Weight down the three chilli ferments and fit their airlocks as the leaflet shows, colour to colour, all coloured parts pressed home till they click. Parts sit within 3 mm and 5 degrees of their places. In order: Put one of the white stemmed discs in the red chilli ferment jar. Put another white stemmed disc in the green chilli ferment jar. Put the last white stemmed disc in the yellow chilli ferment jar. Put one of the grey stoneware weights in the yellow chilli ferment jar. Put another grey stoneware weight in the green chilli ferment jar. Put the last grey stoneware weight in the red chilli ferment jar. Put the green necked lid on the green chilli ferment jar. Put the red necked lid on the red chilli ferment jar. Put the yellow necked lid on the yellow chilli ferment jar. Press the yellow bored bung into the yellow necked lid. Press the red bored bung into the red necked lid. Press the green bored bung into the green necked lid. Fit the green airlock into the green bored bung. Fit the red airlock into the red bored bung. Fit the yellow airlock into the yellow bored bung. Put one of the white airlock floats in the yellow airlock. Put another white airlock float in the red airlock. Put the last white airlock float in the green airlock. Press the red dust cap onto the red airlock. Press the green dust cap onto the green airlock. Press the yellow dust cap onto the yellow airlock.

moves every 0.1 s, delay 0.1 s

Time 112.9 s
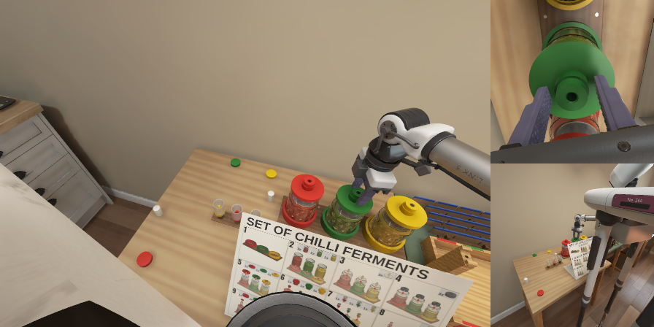C547 R576624334500600500488500401046e594555246

R494483498500500500506
R484484495
R469487492
R456490489
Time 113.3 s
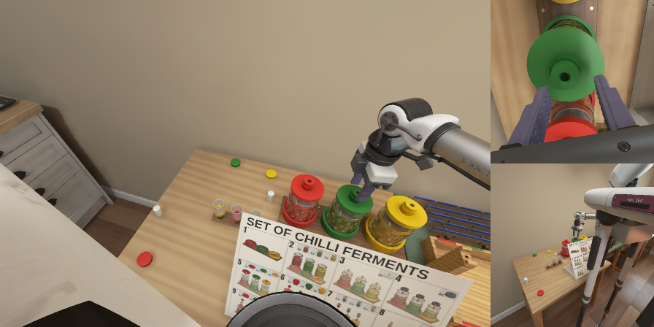C547 R571618333500600500488500401046e593552246

R446495488e500500507
R442500489e502508515
R441507492
R442514496
